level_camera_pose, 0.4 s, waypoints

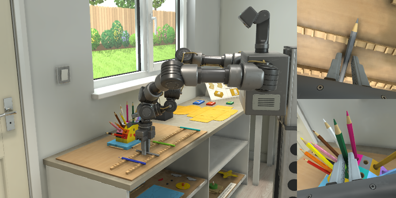R -89 452 1742, -97 25 6, 6 -1 100, 9. L -25 583 1531, 0 100 0, 55 0 84, 22. Base. Camera 614, 0 20 98, 100 2 0
R478613686403525506506499600009 L494646633500600500555500584022 B500500500

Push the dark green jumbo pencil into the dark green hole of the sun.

R478614686404526506506499600024 L494646633500600500555500584000
